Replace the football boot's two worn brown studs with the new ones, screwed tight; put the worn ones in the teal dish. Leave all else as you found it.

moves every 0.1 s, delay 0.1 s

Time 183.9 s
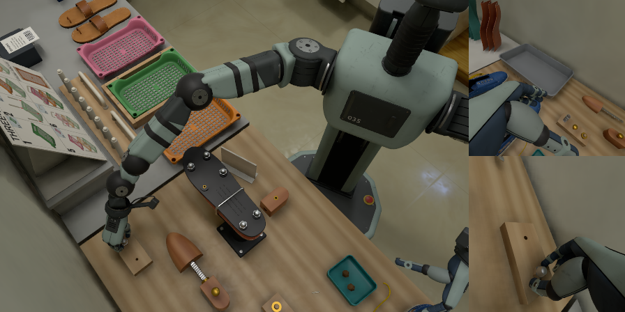C562 R424765325501600500466500406009t513524603i513555605m506537560r492534554e477685394 L578684278422562510487467594080t513510603i518411604m503411605r489410602e674650323

Rt500497501i499504501m500499503r500500502
Rt500497501i499502501
Rt500502500i500497499m500500502r500500502
Rt501506499i501493498m500500498r500500498
Rt500506499
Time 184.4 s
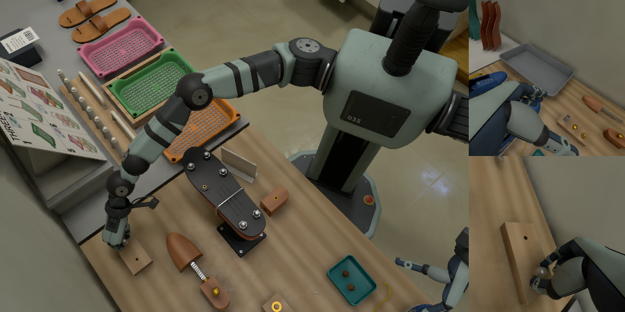C562 R424765325501600500466500406007t513524604i513553605m506536562r492534555e477685394 L578684279422562510487467594080t513510603i518411604m503411605r489410602e674650323

Rm500500497
Rm500500497r500500498
Rr500500498
Ri500496499m500500497r500500498
R501497501r500500498
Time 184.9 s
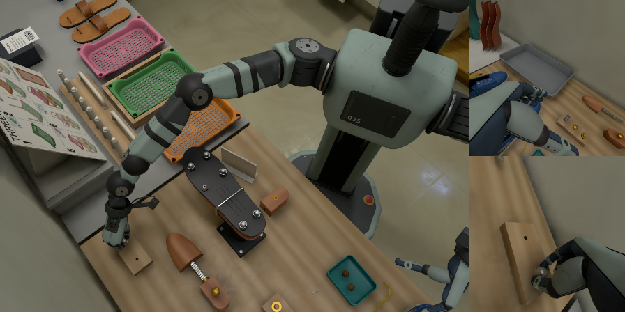C562 R424765325501600500466500406006t513526604i513552604m506536557r492534551e477685394 L578684278422562510487467594080t513510603i518411604m503411605r489410602e674650323

R501494501t501504499m500500498r500501498
R501490501t501505499m500501498
R501489501i501496499r500501499
R502493501r500501499
R502497501
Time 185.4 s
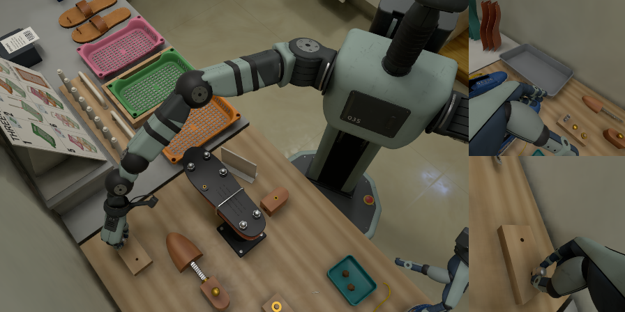C562 R424762325500600500466500406006t513526604i513552604m506537554r492535549e477682394 L578684279422562510487467594080t513510603i518411604m503411605r489410602e674650323

hold
hold
R503489502500498500500
R505479503499495501500
R510468505497487504500
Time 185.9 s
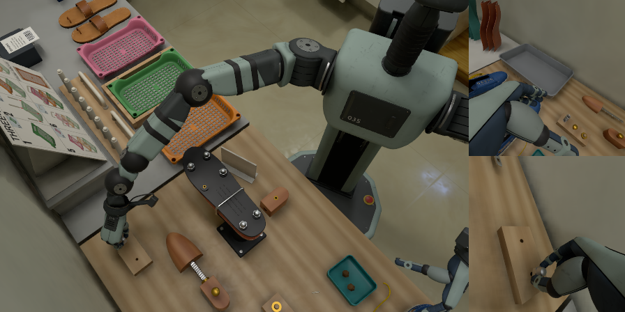C562 R425759325500600500467500405006t513526604i513552604m506537554r492535548e477679396 L578684278422562510487467594080t513510603i518411604m503411605r489410602e674650323

R516462508496478507500
R520459510495469510500
R522460511495464511500
R521463511496462512500
R521465510498462513500
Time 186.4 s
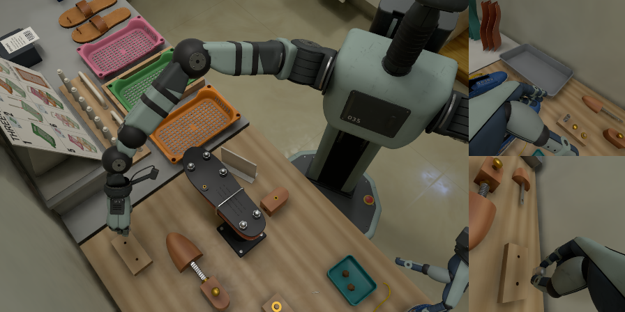C562 R433740329488599489516491402006t513526604i513552604m506537554r492535548e477666408 L578684279422562510487467594080t513510603i518411604m503411605r489410602e674650323

R521467509501462513500
R521468509503462512500
R521469509505462511500
R521471509507461510500
R522472509509461508500
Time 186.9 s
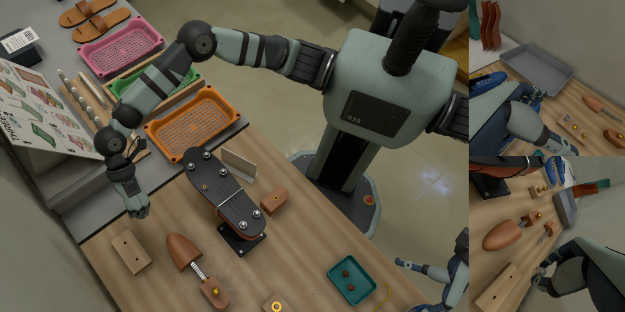C562 R443724333477595479575504434006t513526604i513552604m506537554r492535548e482656406 L578684278422562510487467594080t513510603i518411604m503411605r489410602e674650323

R525475510511462507500
R529482512512462505500
R532490513513462503500
R534496515513462500500
R536499515514462498500
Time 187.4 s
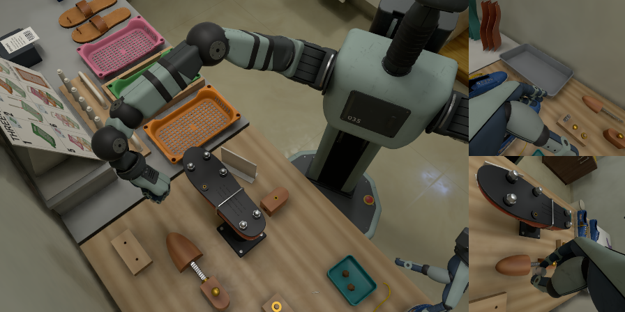C562 R456715339482597483598519499006t513526604i513552604m506537554r492535548e489651397 L578684278422562510487467594080t513510603i518411604m503411605r489410602e674650323

R538500516514462496500e516493479
R540500517513463494500e519491480
R539501517511467494500
R536505516508473494500
R526510512505482496500
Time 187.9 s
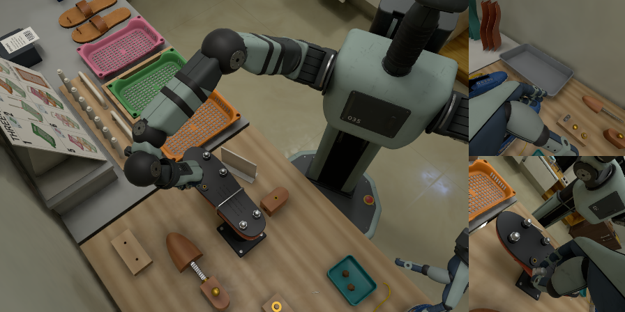C562 R476715348497600497579504561006t513526604i513552604m506537554r492535548e499645388 L578684278422562510487467594080t513510603i518411604m503411605r489410602e674650323

R515512508503490498500
R506509504
hold
hold
hold
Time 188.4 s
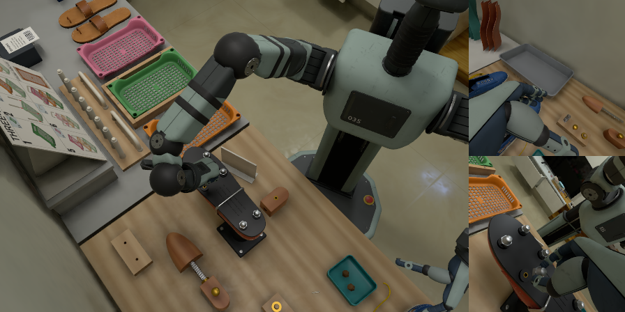C562 R482719350500600500570500571006t513526604i513552604m506537554r492535548e502644385 L578684278422562510487467594080t513510603i518411604m503411605r489410602e674650323

hold
R501502501
R501504501
R501506502
R500506502
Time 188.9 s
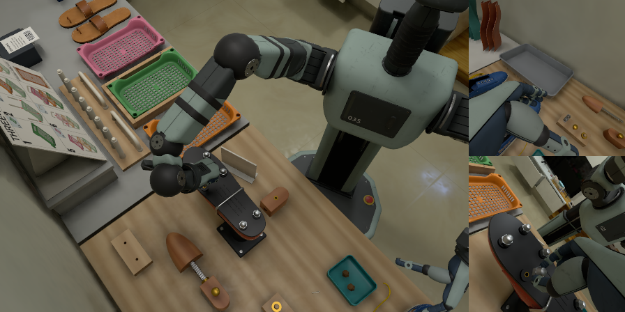C562 R482720350500600500571500571006t513526604i513552604m506537554r492535548e502645384 L578684278422562510487467594080t513510603i518411604m503411605r489410602e674650323

R500505502
R501505502
R501505501
R501506501
R500506501
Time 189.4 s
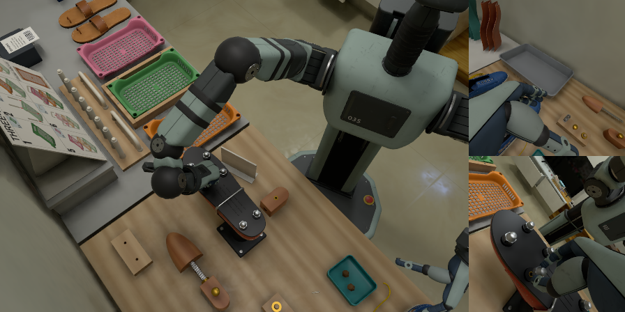C562 R482723351500600500571500571006t513526604i513552604m506537554r492535548e502646383 L578684278422562510487467594080t513510603i518411604m503411605r489410602e674650323

R500506502
R500505501
R501505501
R501499501
hold
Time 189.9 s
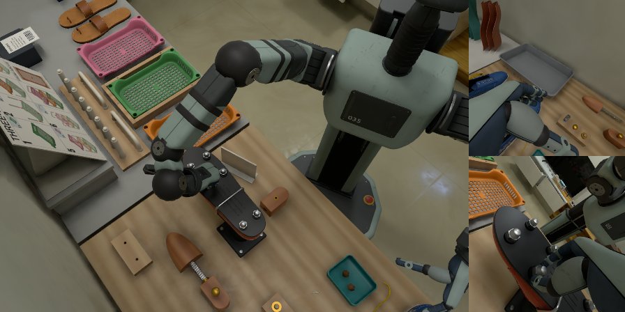C562 R482725351500600500571500571006t513526604i514552604m506537554r492535548e502647381 L578684278422562510487467594080t513510603i518411604m503411605r489410602e674650323

hold
hold
hold
hold
R500499501500507500500t500506498i500495499
R500500501500517500500i500494499r500501499
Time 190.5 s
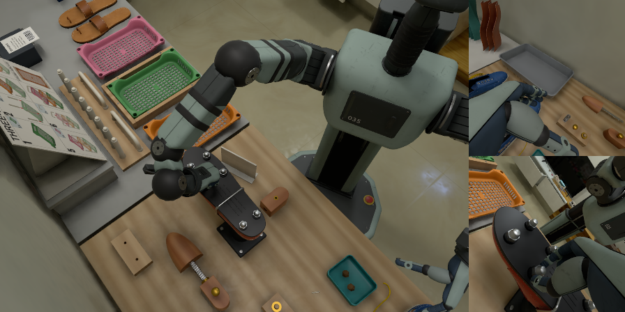C562 R482725351500600500573499568006t513526604i513552604m506537554r492535548e501647382 L578684278422562510487467594080t513510603i518411604m503411605r489410602e674650323

R500500502500534500500t501507498m500500499
R500500502499549500500
R500500502499557500500i501493498
R499500502500558500500
R499500502500558500500
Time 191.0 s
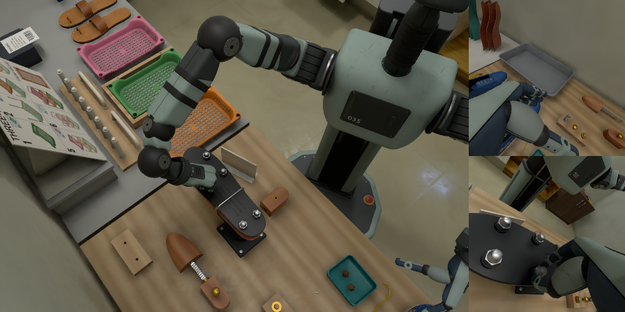C562 R482726351500600500600500492005t512526604i513552605m506537553r492536547e492644401 L578684279422562510487467594080t513510603i518411604m503411605r489410602e674650323

R499500502500558500500
R499500502499558500500
R499501503499558501500e509486541
R499501503500558501500
R499501503500558501500e522480518
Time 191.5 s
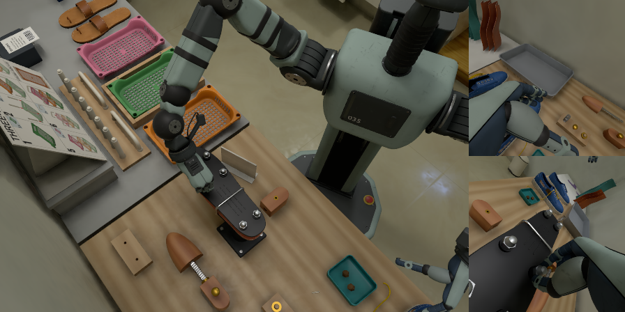C562 R482726350501600500544500410005t512527604i513552605m506537553r492536547e495636423 L578684279422562510487467594080t513510603i518411604m503411605r489410602e674650323

R499501503500559501500e538470490
R500500502500558501500e555465461
R500500502500556501500e561471449
R501500501499553501500
R500500501499542501500
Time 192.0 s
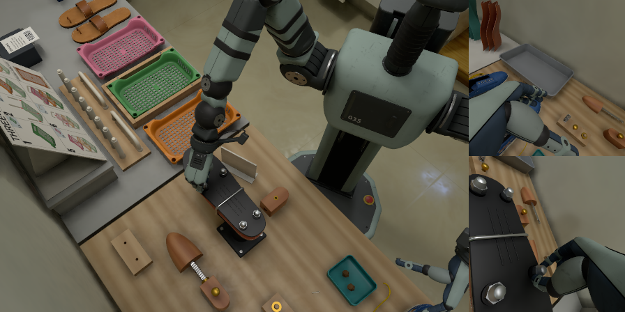C562 R482726351501600501447501415005t513527604i513552605m506537553r492536547e520623408 L578684278422562510487467593080t513510603i518411604m503411605r489410602e674650323

R500499501499529501500
R500498501500516500500
R500497501
hold
hold
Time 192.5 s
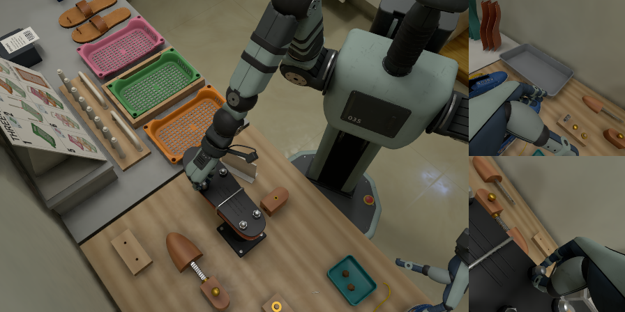C562 R482726351501600501426501433005t513526604i513552605m506537553r492536547e529622401 L578684278422562510487467594080t513510603i518411604m503411605r489410602e674650323

hold
R500499501499501500500t501506499i501494499
R501500501t500502499i500498499
R501500501500500500500t500500499i500501500
R501500501501497500500t500499500
R501500501500489500500i500501500
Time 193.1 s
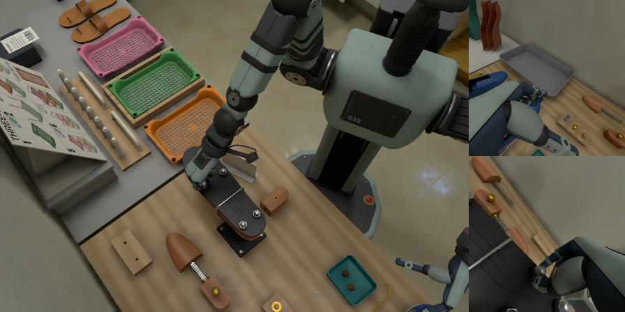C562 R482726351501600500426501433007t513525604i513553605m506537553r492536547e529622401 L578684278422562510487467594080t513510603i518411604m503411605r489410602e674650323

R501500502500480500500t500499500i500501500e481502514
R500501502501465500500t500498500i500502500e471505517
R499501502501451499500t500497500i500504500e464509515
R499501501500443499500e460514510
R499500501500441500500i500502500
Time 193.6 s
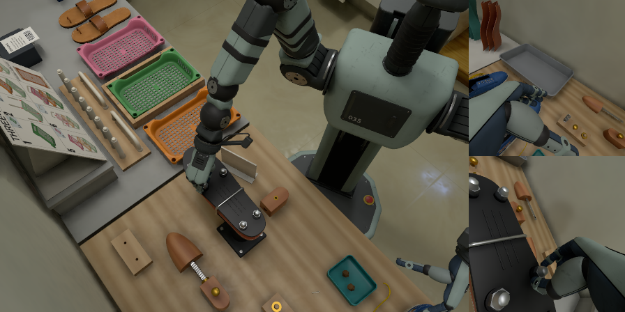C562 R482726351501600501475501403011t513523604i513557605m506537553r492536547e514625409 L578684279422562510487467594080t513510603i518411604m503411605r489410602e674650323

R500500501500441500500t500498500m500499503r500499502
R501499501500442500500i500501500m500500505r500498505
R501499501500442499500t500498500r500498506
R501499500501442499500m499500505r500499505
R501499501501442500500m499500505
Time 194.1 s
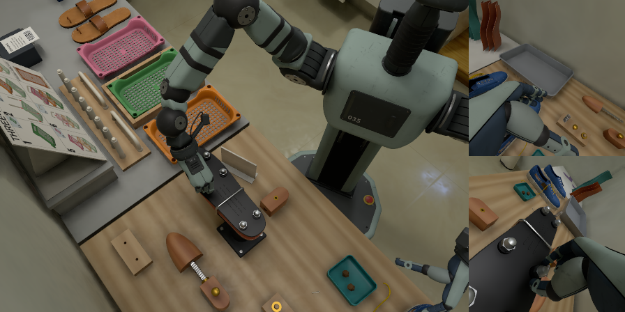C562 R482726351501600500571499430014t512520604i513559605m506537558r492534553e498637404 L578684278422562510487467594080t513510603i518411604m503411605r489410602e674650323

R502499501501442500500m500500502r500500502
R503499501500442499500m500500502
R502499501500443499500t500501500i500499500
R502499501501443500500t500504500i500496500
R502499501501445501500m500500501e510514468
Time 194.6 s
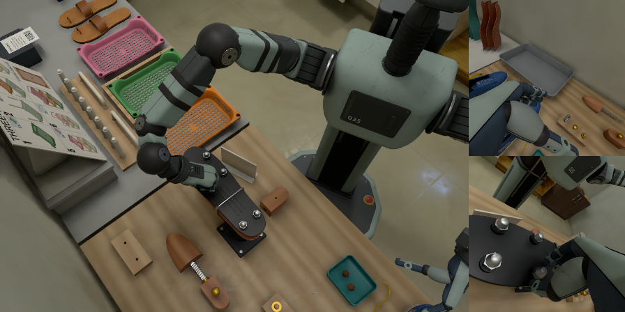C562 R481725351501600500596499527014t512520604i513559605m505536562r492534555e493650389 L578684278422562510486467594080t513510603i518411604m503411605r489410602e674650323

R502499501501456500500i500496500
R502499501500471500500t500503500i500496500
R501500502500486500500i500496500
Rt500502500i500496500
Rt500503500i500495500
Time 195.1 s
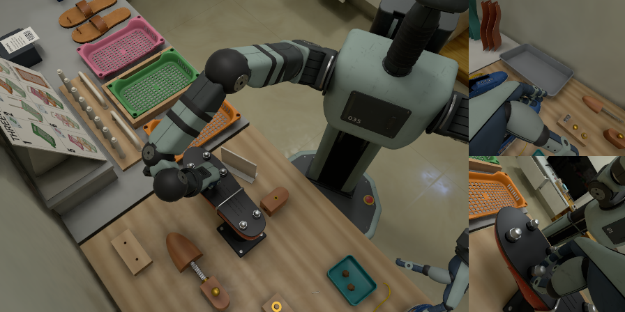C562 R482725351501600500566499575007t513525604i513553605m505536562r492534555e497652381 L578684278422562510487467594080t513510603i518411604m503411605r489410602e674650323

Rt500501500i500497499
Rt501506498i501492497m500500498r500500499
Rt501512496i502488495m500500497r500500497
Rt501513496i502487495
R500500502m500500497
Rm500500497r500500498
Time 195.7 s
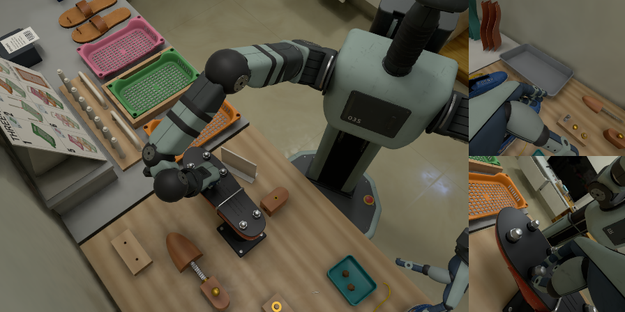C562 R482725351501600500567499574005t512526604i513551605m505537559r492534552e497652381 L578684278422562510487467594080t513510603i518411604m503411605r489410602e674650323

Rr500500498
Rm500500497r500500498
hold
R500501502500503500500t502512496m500500498r500500498
R500501502500510500500m500500498
R500501502500523500500
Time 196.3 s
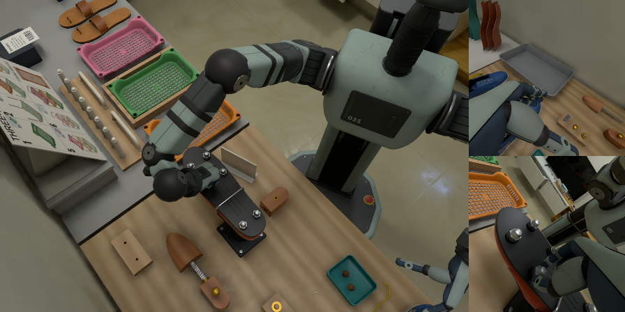C562 R482726351501600501571499570005t512526604i513551605m506537555r492534549e496652382 L578684278422562510487467594080t513510603i518411604m503411605r489410602e674650323

R500501502499538500500i502488496m500501498r500501498
R500501502499548500500
R499501502500552500500
R499501502500553500500
R500501502500553500500t504512497r500501500
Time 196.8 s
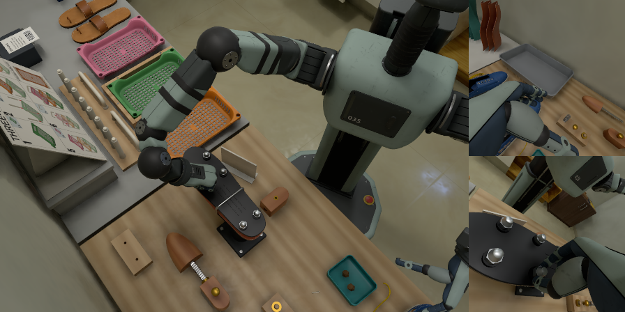C562 R482726351501600500600499497005t511527603i513551605m506538553r492535547e493646395 L578684278422562510487467594080t513510603i518411604m503411605r489410602e674650323

R500501503500553500500
R499502503500553500500e514475527
R499502503500554501500
R500502503500553501500
R500502503500553501500
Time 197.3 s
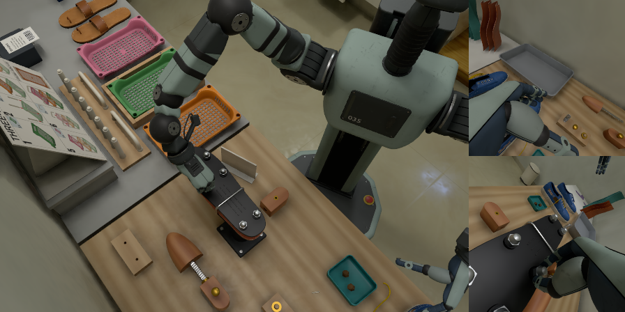C562 R482726350500600500556500417005t511527604i513551605m506538553r492536547e501633408 L578684278422562510487467594080t513510603i518411604m503411605r489410602e674650323

R500502503500553500500t505511497
R500502504500553500500
R500502503500553501500
R501502503500553501500
R501501502499553501500
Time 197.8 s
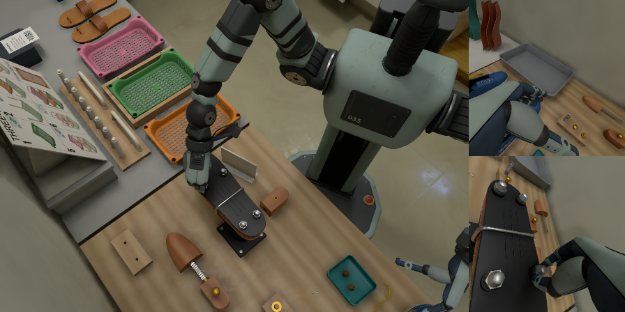C562 R482726351501600500466501406004t513527604i513552605m506538553r492536547e518624407 L578684279422562510487467594080t513510603i518411604m503411605r489410602e674650323

R501501502499545501500
R501501501499532501500
R501501501500518500500
R501501501500508500500
hold
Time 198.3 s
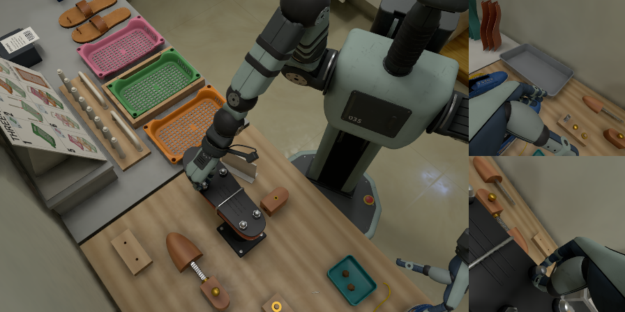C562 R482726351500600500425500434005t513527604i513551605m506538553r492536547e533623396 L578684278422562510487467594080t513510603i518411604m503411605r489410602e674650323

hold
hold
Rt501506498i501493498
R500501501500501499500t500501500i500499500
R500501501500500499500t500499500i500501500
R500501501500497500500
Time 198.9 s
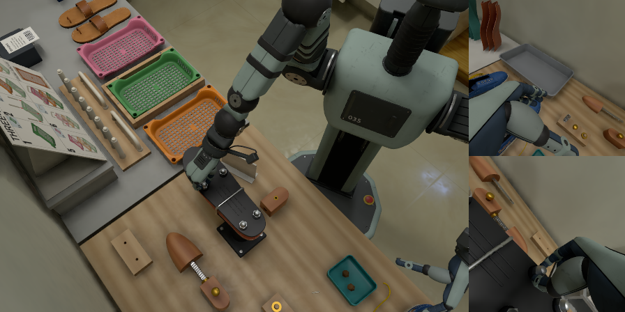C562 R482726351500600500424500435006t513526604i513552605m506538553r492536547e534623396 L578684278422562510487467594080t513510603i518411604m503411605r489410602e674650323

R500501501500491500500t500499500i500501500
R500501501500484500500i500501500
R500501502501469500500t500495500i500505500
R500500502501456499500t500495500i500506500m500501503r500499504
R499500502500449499500m500499506r500498505
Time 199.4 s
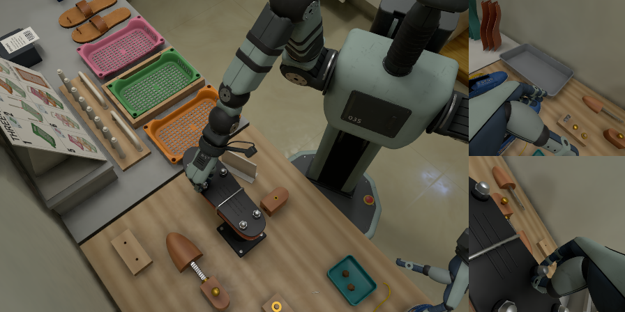C562 R482727351500600501450501414011t513523604i513556605m506538553r492536547e520623405 L579684278422562510487467593080t513510603i518411604m503411605r489410602e674650323

R499500501500447500500i500502500m500498506r500498506
R499500501500447500500m500499506r500499504
R501499500500448500500r500500503
R501499500500448500500r500500502
R502499500500448500500m500500501
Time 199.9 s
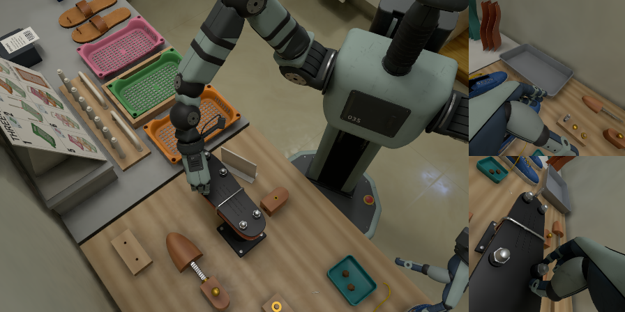C562 R481726351500600500531500405015t513520604i513560605m506537561r492534554e505630410 L578684278422562510487467594080t513510603i518411604m503411605r489410602e674650323

R501500501501448499500
R501499501501448499500
R502499501501448500500
R502499501500448500500m500500501
R502499501500448500500
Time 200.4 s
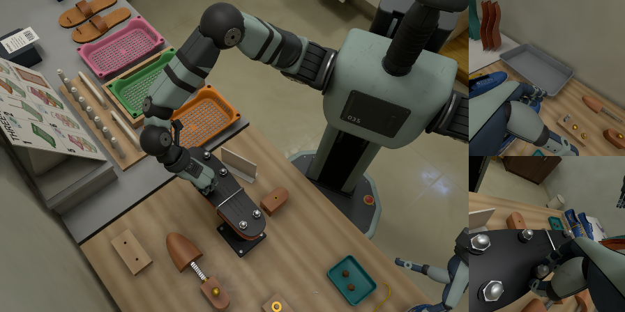C562 R481726351500600500598500478015t513520604i513560605m506537562r492534555e494644397 L578684278422562510486467594080t513510603i518411604m503411605r489410602e674650323

R502499501501448500500i500498500
R502499501501448500500t500504501i500495500
R502500501501450500500i500495500
R502500501501462500500t500504500i500495500
R502499501501476500500t500505500i500495500
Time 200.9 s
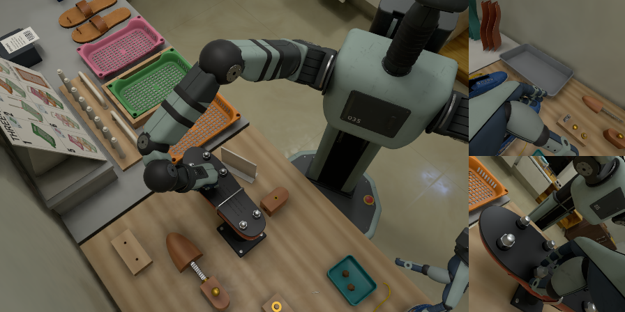C562 R481726351500600500577500564010t513523605i513555605m506536563r492534555e496652382 L578684278422562510486467594080t513510603i518411604m503411605r489410602e674650323

R501499502500489500500t499505500i500495500
Rt500505500i501494500
Rt500504499i501496499
Rt501509497i502491497m500500498r500500498
R501500501500502500500t501514495i502486495m500500497
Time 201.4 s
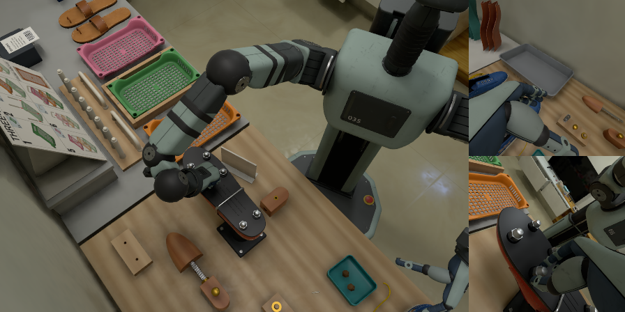C562 R482726351500600500566499575006t513525605i513552606m506537563r492534555e498652381 L578684278422562510487467594080t513510603i518411604m503411605r489410602e674650323

R500500501500507500500t501515495i502486495r500500497
R500500502500515500500t501516495i502485495m500500497
R500500502499531500500m500500497r500500498
R500500502499544500500t503515495r500500498
R500500501500551500500m500500497r500500498
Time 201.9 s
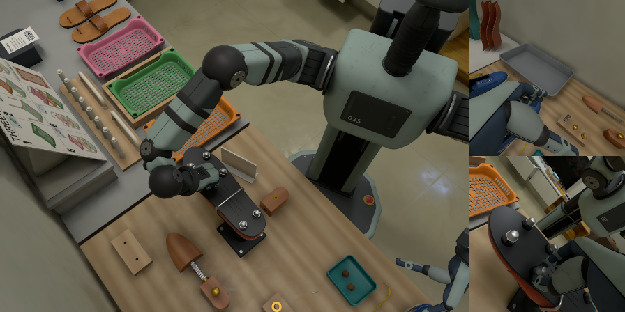C562 R481726351500600500587500550004t511527604i513551606m506537558r492534552e493650388 L578684278422562510487467594080t513510603i518411604m503411605r489410602e674650323

R500500501500552500500
R500500502500553500500i503485494m500500497r500500498
R500500502500553501500
R500501502500552501500
R499501502499552501500t505515495m500501498r500501499e515476526
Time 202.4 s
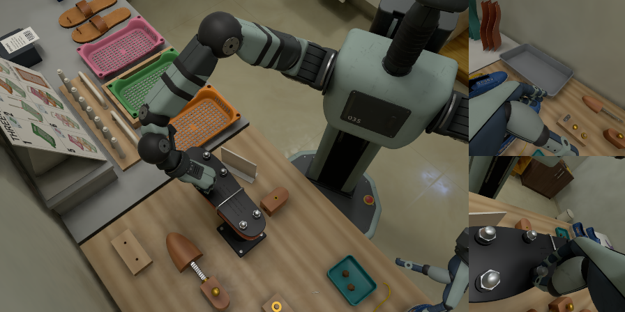C562 R482726351501600501592500460004t511527604i514551606m506537554r492534549e496640401 L578684278422562510487467594080t513510603i518411604m503411605r489410602e674650323

R499501503499552501500
R499501503500553501500
R500501503500553500500r500501499
R500501503500553500500
R500501503500552501500
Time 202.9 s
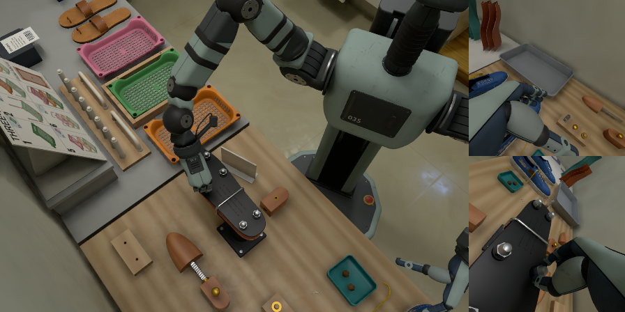C562 R482726350501600500522500402004t512528604i514551606m506538553r492535548e508628411 L578684278422562510487467594080t513510603i518411604m503411605r489410602e674650323

R500501502500552501500t505514496r500501499
R501500502500553501500
R501500502500551501500
R501500501499538501500
R501500501499524501500
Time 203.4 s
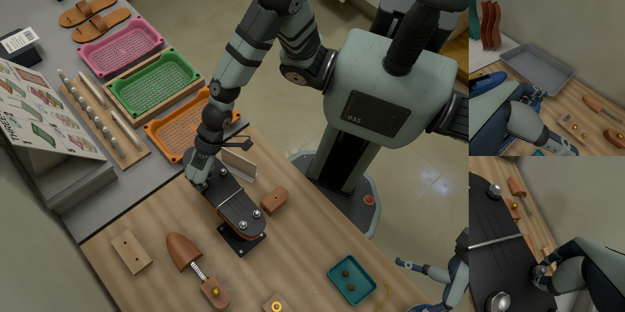C562 R482726351501600500436501423004t514527605i514551606m506538553r492536547e529622399 L578684278422562510487467594080t513510603i518411604m503411605r489410602e674650323

R500500501500512500500
R500500501
hold
hold
R501500501500501500500t503511496i501488496
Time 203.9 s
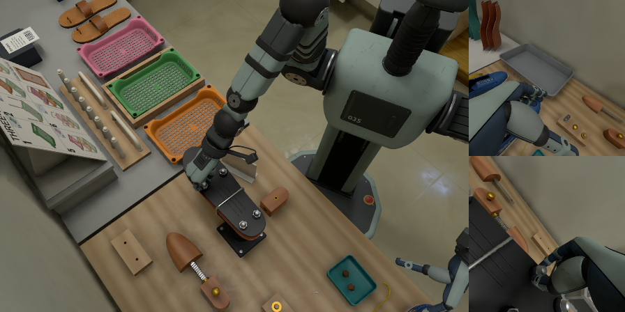C562 R482726351501600500425501434005t513527605i514551606m506538553r492536547e533623396 L578684278422562510487467594080t513510603i518411604m503411605r489410602e674650323

Rt501504499i500496499
R501500501500500500500t500499500i500501500
R501500501500497500500
R500500501500491500500t500499500
R500500501500483500500i500500499
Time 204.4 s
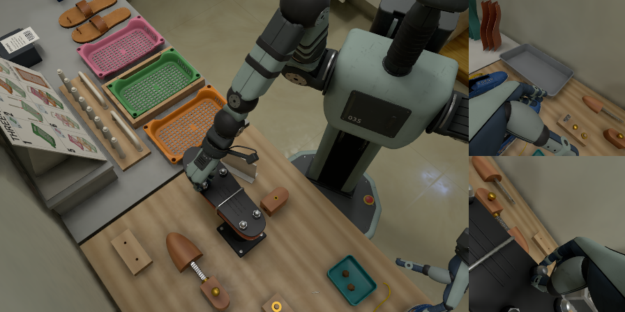C562 R482727351501600501428501431007t513526605i514554606m506538553r492536547e532623397 L578684278422562510487467594080t513510603i518411604m503411605r489410602e674650323

R499500502500470500500t500497500i500502500
R499500502501456499500t500493500i500506500m500499503r500499502
R499500502501449499500t500494500i499507500m500500505r500498505
R499500502500447500500i499504500m500500505r500498506
R500500501500448500500t500499500i499501500m499500505r500498505
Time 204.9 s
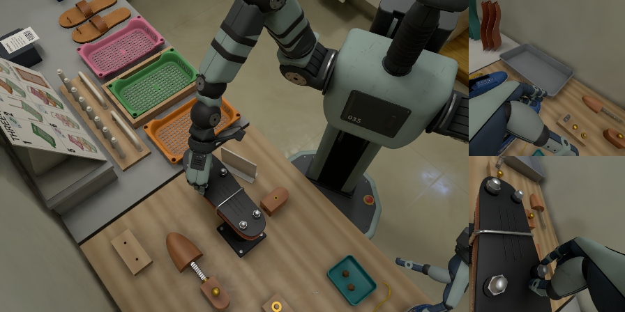C562 R482726351501600501494501400017t513519605i513560606m506537557r492534551e511626411 L578684279422562510487467594080t513510603i518411604m503411605r489410602e674650323

R501500500500448500500m499500504r500499504
R501499500500448500500m500499504r500500503
R501499501500447499500
R501499501501448499500
R501499501501448500500
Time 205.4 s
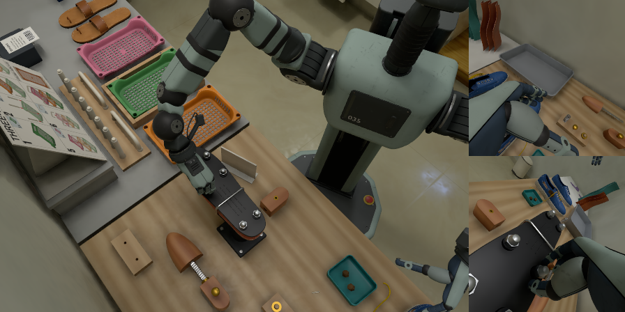C562 R482726351500600500577500437016t513519605i513560606m506536562r492534555e497637405 L578684278422562510487467594080t513510603i518411604m503411605r489410602e674650323

R502499501500448500500
R502499501500448499500
R502500501501448499500i500499500
R502500501501448500500t500502500i500497500
R502499501500448500500t500506500i500494500
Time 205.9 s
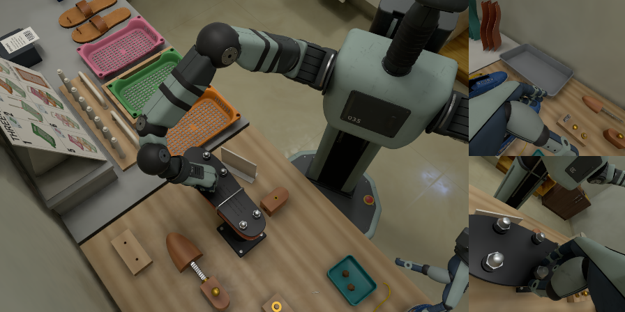C562 R481726351501600500597499525015t513519605i513559606m506536562r492534555e493649391 L578684278422562510486467594080t513510603i518411604m503411605r489410602e674650323

R502499501500451500500i500494500
R502499501501462500500t500505500i500493500
R502500501501476501500t500505500i501493500
R501500501500489500500t500505500i501493500
Rt500503499i501495498
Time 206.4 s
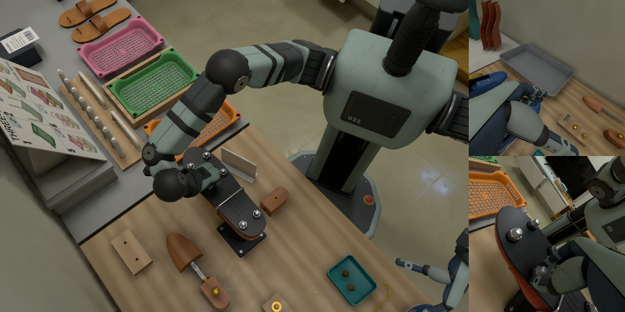C562 R482726351500600500566499575006t513525605i513552607m506536562r492534555e498652381 L578684278422562510487467594080t513510603i518411604m503411605r489410602e674650323

R500500502500500500500t500509497i501490496m500500498r500500498
Rt500514495i502485494m500500497
Rt500515495r500500497
R501499501500502500500t501515495i503484494m500500497
R501499502500507500500m500500497r500500498
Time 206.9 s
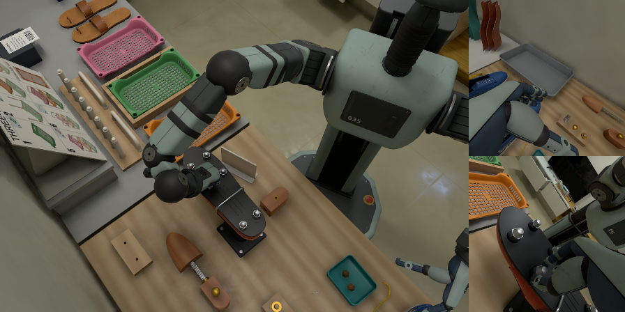C562 R482726351501600501567499574004t513526604i513551606m506536559r492534552e497652381 L578684278422562510487467594080t513510603i518411604m503411605r489410602e674650323

R501499502500515500500r500500498
R500499502499531500500m500500497r500500498
R500499502499544500500
R500499502500551500500m500500497r500500498
R500500501500552500500
